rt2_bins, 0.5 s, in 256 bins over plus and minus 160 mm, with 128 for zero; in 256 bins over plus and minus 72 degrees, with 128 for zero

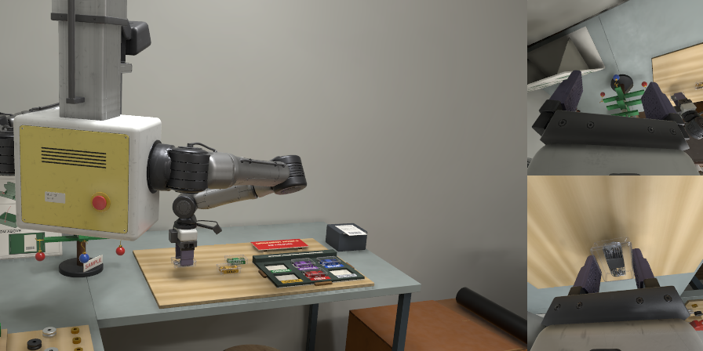R 350 -150 834, 0 0 -100, -86 -51 0, 51. L 585 271 1085, 0 0 -100, 0 -100 0, 94. Base. Camera -1318 -595 1493, 97 12 -22, 14 -99 7

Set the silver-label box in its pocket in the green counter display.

0 158 40 128 128 128 128 126 128 128 128 128 128 128 0 128 128 128
